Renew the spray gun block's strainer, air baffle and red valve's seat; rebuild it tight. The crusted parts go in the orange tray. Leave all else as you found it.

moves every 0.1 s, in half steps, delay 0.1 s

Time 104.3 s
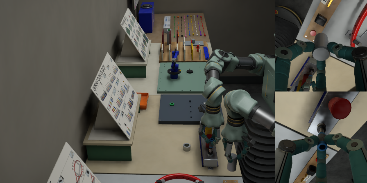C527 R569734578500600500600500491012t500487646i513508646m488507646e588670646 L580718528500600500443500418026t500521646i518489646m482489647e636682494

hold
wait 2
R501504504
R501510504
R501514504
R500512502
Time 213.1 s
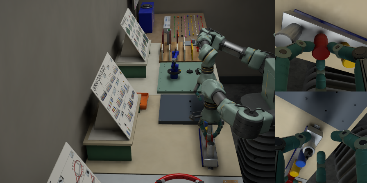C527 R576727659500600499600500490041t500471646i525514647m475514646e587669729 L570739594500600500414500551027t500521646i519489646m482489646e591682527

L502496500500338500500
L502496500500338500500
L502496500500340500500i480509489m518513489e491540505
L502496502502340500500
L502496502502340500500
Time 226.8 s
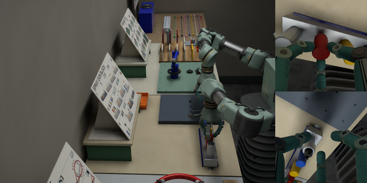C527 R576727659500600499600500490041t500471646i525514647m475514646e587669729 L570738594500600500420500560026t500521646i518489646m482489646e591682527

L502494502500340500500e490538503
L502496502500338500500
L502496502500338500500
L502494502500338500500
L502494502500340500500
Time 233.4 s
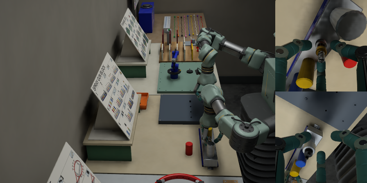C527 R576727659500600500600500490041t500471646i525514647m475514646e587669729 L570745594500600500443500418038t500527647i524486646m477487646e589696527

hold
Rt500503500i495498499m503498500 L502498500t500495500i497502500m503502500
Rt500504500m504498500 Lt500494500i496502500m504502500
Rt500504500i495498500 Lt500494500i496502500
Rt500504500i496498500m504498500 Lt500494500i496502500m504502500
Rt500501500i498499500m502499500 Lt500494500i496502500m504502500
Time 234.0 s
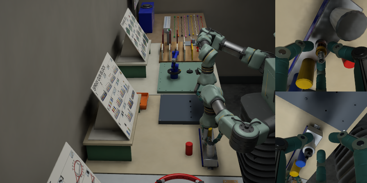C527 R576727659500600499600500490031t500476646i520512647m479512646e587669729 L570745594500600500443500418027t500520647i520489647m481489646e589696527

Rt500505499i494496498m506496498 Lt500494500i496503500m504502500
Rt500501500i499499500m501499500 Lt500494500i496503500m504502500
Rt500504499i495497498m504497498 Lt500494500i496503500m504502500
Rt500500501i500500501m500500501 Lt500499499i495502500m504503500
Ri502501501m499501501 Lt500497498i496502498m503502498
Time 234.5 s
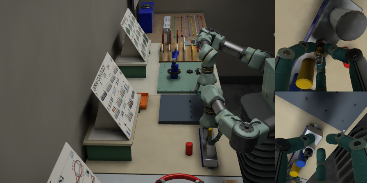C527 R576727659500600500600500490022t500480646i515509645m484509645e587669729 L570745594500600500443500418017t500514648i515491647m485491647e590696527

Lt500493496i492504495m507504495
Rt500499500 Lt500489495i489506493m511506493
Ri501501500 L502496502
L502484502t500491496i490506495m510506495
R502496498 L502468502
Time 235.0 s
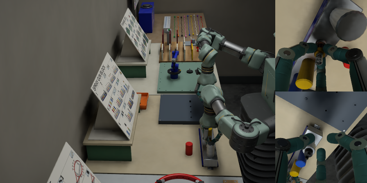C527 R576727659500600500600500490026t500478647i518510646m482510646e587669729 L570745594500600500443500418015t500512646i514492646m485492646e589696527

R501496478 L502452500
R498494452 L504442497
R495494414 L506432483
R491494384 L509426462
R490498362 L517432431
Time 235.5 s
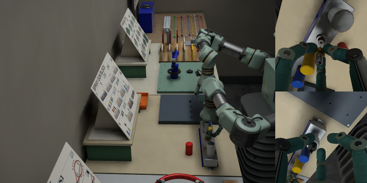C527 R575726648500600500600500490027t500478647i518511646m482510646e583668718 L571734592500600500443500418015t500512646i514492646m485492646e591688526

R489504354 L524444404
R490510352 L529464381
R491514354500500500500 L531478369
R489518356 L532490365
R489522358 L532494365
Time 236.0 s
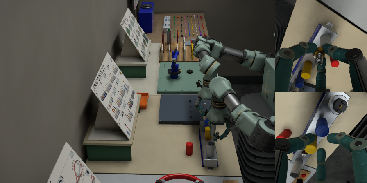C527 R572728619501600500600499490027t500478647i518511646m482510646e577669689 L575727569499600500443500418015t500512646i514492646m485492646e608684509

R488528366 L531494371
R490534378 L529492383
R494538408 L524490408
R496542440 L517490433
R500548470 L511490462
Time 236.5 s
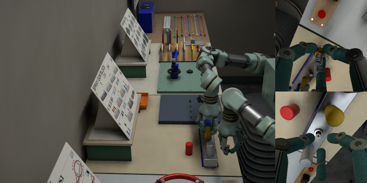C527 R570736595501600501600499490027t500478647i518511646m482510646e579674666 L581726546499600501443500418015t500512646i514492646m485492646e627685497

R501556490
R500560500500500502500
R502556502
R504538501 L502498502
hold
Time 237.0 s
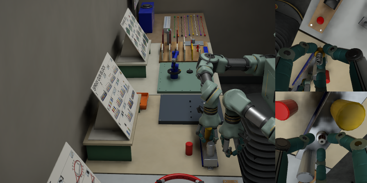C527 R570747594500600501600500490027t500478647i518511646m482510646e577681663 L581725544500600500443500418015t500512646i514492646m485492646e629685496

hold
Lm511505495
hold
hold
hold
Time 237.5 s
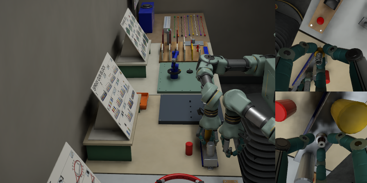C527 R570748594500600501600500490027t500478647i518511646m482510646e577682663 L581725544500600500443500418015t500512646i515492646m486491646e629685496

hold
R503498504 L503496504
hold
hold
Lt500492496i489506494m510506495
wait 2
Rt500505500i496498500m504498500
hold
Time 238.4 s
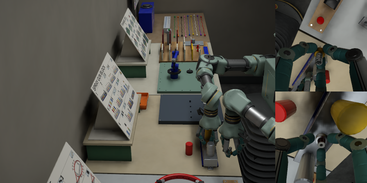C527 R570748594500600501600500490026t500478647i518511646m482510646e577682664 L581725544500600500443500418015t500512646i514492646m486491646e629685496

Rt500505500i496498500m504498500
Rt500505500i496498500m504498500
Rt500505500i496498500m504498500
Rt500505500i496497500m504497500
Rt500505500i496497500m504497500
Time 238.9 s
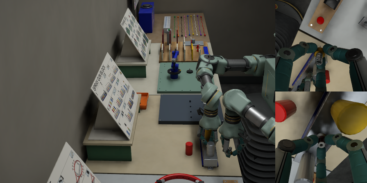C527 R570748594500600501600500490012t500487647i512508647m488507647e577682664 L581725544500600500443500418015t500512646i514492646m486491646e629685496

Rt500502499i498499499m502498499
Rt500504497i494496496m507496496
Rt500506496i492495494m509495494
R503488504i493496496
R501474504t500505498
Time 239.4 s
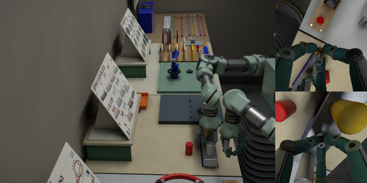C527 R570748594500600501600500490009t500488646i511506646m488507647e577682664 L581725544500600500443500418015t500512646i514492646m486491646e629685496

R501444506500498500500
R499414506500496502500m507496496
R494382515501494504500
R485358526501492506500
R474348544501492508500
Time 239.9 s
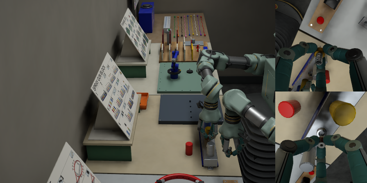C527 R569734595499600501600501493009t500488646i511506646m489507646e580670665 L581725544500600500443500418015t500512646i514492646m486491646e629685496

R462350560501490510500
R450364577501488510500
R438380593504488512500
R430400608504488512500e517448570
R423420617504488512500e514462575
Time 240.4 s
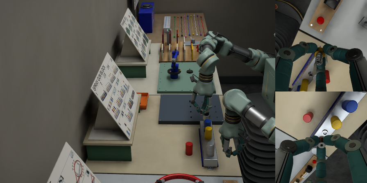C527 R559706608492600502600508500009t500488646i511506646m489507646e586652677 L581725544500600500443500418015t500512646i514492646m486491646e629685496

R416440626504486512500 Li488505494
R412458631504486512500
R411474633506486513500
R411490633506486513500
R411504633506484513500
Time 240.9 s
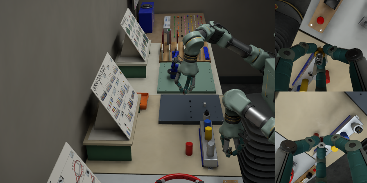C527 R542696634484599503598516510009t500488646i511506646m489507646e587649694 L581725544500600500443500418015t500512646i514491646m485491646e629686496

R411514633506484513500
R410526631506484513500
R412534631506486513500
R414544628506486513500
R416550626506486513500
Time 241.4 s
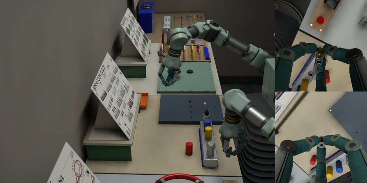C527 R523701660475597504595524521009t500488646i511506646m489507646e586654709 L581725544500600500443500418015t500512646i514491646m485491646e629686496

R418560624508486513500
R419566622508486513500
R421574619508488513500t500506497i493498497
R423582617508488513500
R424588613506488513500
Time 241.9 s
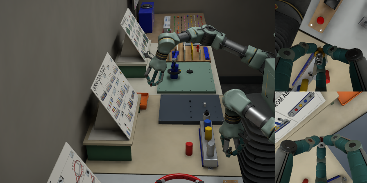C527 R505714684466594506590530531009t500488646i511507646m489507646e584666720 L581725544500600500443500418015t500512646i514491646m485491646e629686496

R426596611506488511500
R427600606506488511500i492496496m509495495
R431606602508490511500t500507497i491495496m510495495
R438604593505492509500t500508496i490495495m511494494
R448598582505494509500
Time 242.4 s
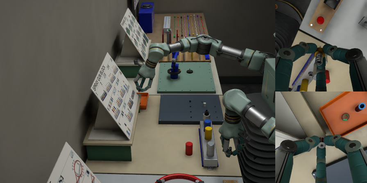C527 R489734706459591507585535540009t500489646i511507646m489507646e581682723 L581725544500600500443500418015t500512646i514491646m485491646e629686496

R462582564t500507496 Li489507494
R471564542503496506500i490494494 L500498502
R482540529
R490526519
R496518515
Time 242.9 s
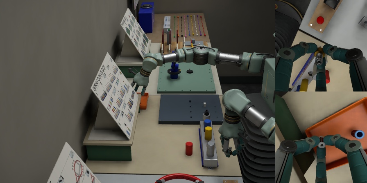C527 R482748717456589507582537543008t500489646i511506646m489506646e578693720 L581725544500600500443500418015t500512646i514492646m485491646e629686496

Rt500505498i493497497m507496496
hold
hold
Rm508496496
hold
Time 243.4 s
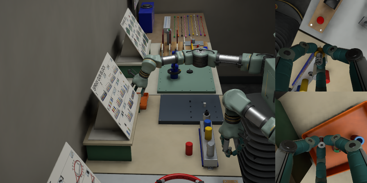C527 R481750718455589507582537543009t500488646i511507646m489506646e578694719 L581725544500600500443500418015t500512646i514492646m485491646e629686496

hold
hold
R506498499
R508498499
hold
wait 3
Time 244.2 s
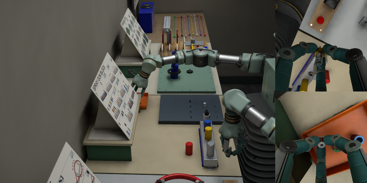C527 R481750718455589507582537543009t500488646i511507646m489506646e578694719 L581725544500600500443500418015t500512646i514492646m485491646e629686496

R506510499
R506524499
R506538499
R504540499
R504534499
R504526499
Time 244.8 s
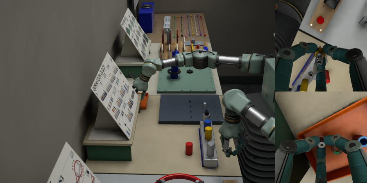C527 R481757718456589507582537543009t500488646i511507646m489506646e578698719 L581725544500600500443500418015t500512646i514492646m485491646e629686496

R504514501
hold
R506500501
hold
hold
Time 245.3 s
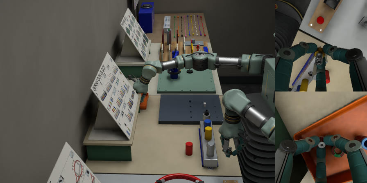C527 R481759718455589507582537543009t500488646i511507646m489506646e578699719 L581725544500600500443500418015t500512646i514492646m485491646e629686496

hold
Rt500502499i496499498m504498498
Rt500501500i499500500m501500500
Rt500498500i501501500m499501500
Rt500497500i503501500m498501500
Rt500496500i503502500m497502500 Lt499493497i488506494m511505495
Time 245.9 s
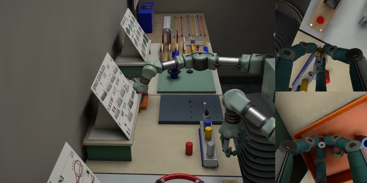C527 R481759718455589507582537543012t500487646i513508647m488507646e578699719 L581725544500600500443500418015t500512646i514492646m485491646e629686496

Rt500493500i506503500m494503500
Rt500494500
hold
Rt500498500
hold
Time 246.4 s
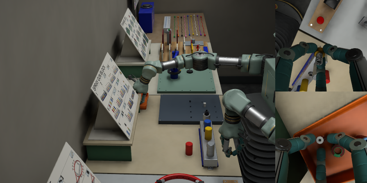C527 R481759718455589507582537543027t500479646i519511647m482510646e578699719 L581725544500600500443500418015t500512647i514492646m485491646e629686496

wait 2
R506488501
R506470501
R520456497500502498500
R543450492497504496500
R577454486495506495500
R609462484493510491500
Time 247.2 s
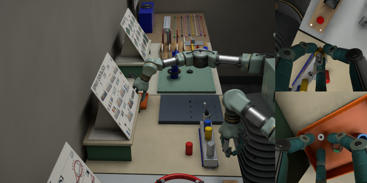C527 R484753717457590507583537542027t500479646i519511647m482510646e581693726 L581726544500600500443500418015t500512647i514492646m485491646e629686496

R630468479490514487500
R642474475490518483500
R646476473487520480500
R646482473487522478500
R646484473487524478500
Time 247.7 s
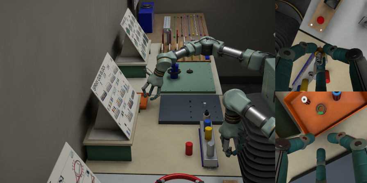C527 R510748712465594506590531531027t500479646i519511647m482510646e593684744 L581725544500600500443500418015t500512647i514492646m485491646e629686496

R644488473489526475500
R644488473491526475500
R644490473491526475500
R644492473491524475500
R646494473491524477500
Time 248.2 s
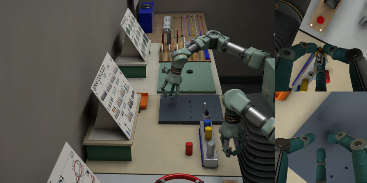C527 R539746706481598503597519512027t500479646i519511647m482510646e603680754 L581725544500600500443500418015t500512647i514492646m485491646e629686496

R648496472493524477500
R648498472495522478500
R644500473495520480500
R628502477496516484500
R606502480496512486500
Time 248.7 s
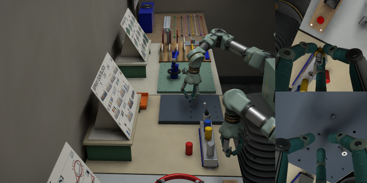C527 R568745701495600501600505496027t500479646i519511647m482510646e610681760 L581725544500600500443500418015t500512647i514492646m485491646e629686496

R579502485499508490500
R553502491
R529500494499502496500
R514500498
hold
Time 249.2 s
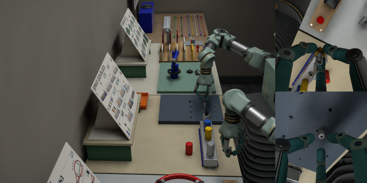C527 R582746698500600500600500492027t500479646i519511647m482510646e612682762 L581725544500600500443500418015t500512647i514492646m485491646e629686496

hold
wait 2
R500498500
hold
hold
R500498500
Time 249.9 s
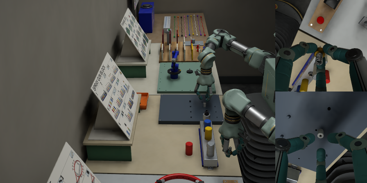C527 R582746698500600500600500491027t500479646i519511647m482510646e612683762 L581725544500600500443500418015t500512647i514492646m485491646e629686496

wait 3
R502518500
R504534497
R504546497 Lt499493496m510506495
R502542500
R502530500
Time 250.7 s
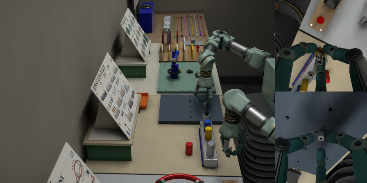C527 R582752698501600500600499491027t500479646i519511647m482510646e610686761 L581725544500600500443500418015t500512646i514492646m485491646e629686496

hold
hold
hold
hold
Rt500505500i495497500m504498500
hold
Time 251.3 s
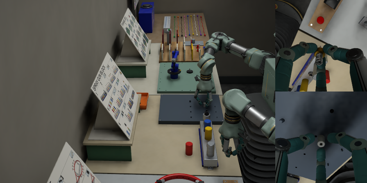C527 R582755698500600500600500491027t500479646i519511647m482510646e610687761 L581725544500600500443500418015t500513646i514492646m485492646e629686496

Rt500505500i495497500m504498500
Rt500505500i495497500m504498500
Rt500505500i495497500m504498500
Rt500505500i495497500m504498500
Rt500503500m504497500
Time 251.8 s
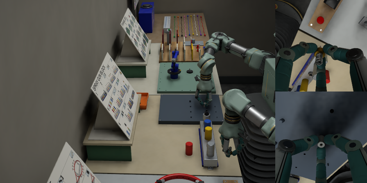C527 R582755698500600500600500491012t500487647i512507647m487507647e610687761 L581725544500600500443500418015t500513646i514492646m485492646e629686496

Rt500503498i495497497m504498498
Rt500506496i491495494m508495495
Rt500509495i488493492m511494493
R502486500t500508496
R502466500
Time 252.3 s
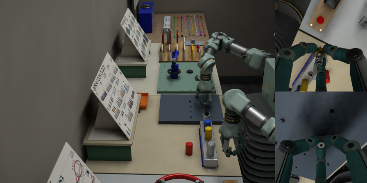C527 R582755698500600500600500491009t500488646i510505647m488506646e610687761 L581725544500600500443500418015t500513646i514492646m485492646e629686496

R501436490i489495494e497460490
R498410472
R496394440
R491392404
R489400372
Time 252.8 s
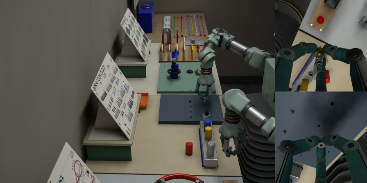C527 R581740692500600500600500491008t500488646i510505646m488506646e606677756 L581725544500600500443500418015t500513646i514492646m485492646e629686496

R486416351
R486432336 Lt499493497i488507493m511505495
R486448330
R485460326
R485472326
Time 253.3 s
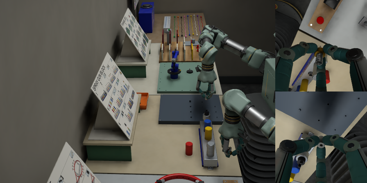C527 R577725661500600501600500491008t500488646i510505646m489506646e588666727 L581726544500600500443500418015t500513646i514492646m485492646e629686496

R485484324
R485494324
R483504325
R483516325
R484532331
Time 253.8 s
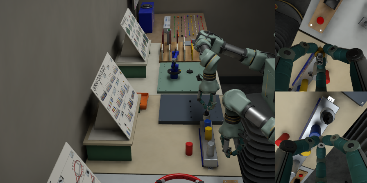C527 R574723625501600501600499491008t500488646i510505646m489506646e579664692 L581725544500600500443500418015t500513646i514492646m485492646e629686496

R485550339
R488566364
R491578398
R494578438
R496570470 Lt499493497i489506494
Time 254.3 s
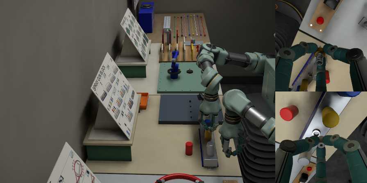C527 R571735596501600501600499491008t500488646i510505646m489506646e579673665 L581726544500600500443500418015t500513646i514492646m485492646e629685496

R499552490
hold
R502512502
hold
hold
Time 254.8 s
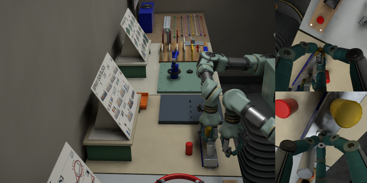C527 R570744594501600500600499491008t500488646i510505646m489506646e578678664 L581725544500600500443500418015t500513647i514493646m485492646e629685496

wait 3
R503496504
hold
hold
R503502506
R503508506
R503512506
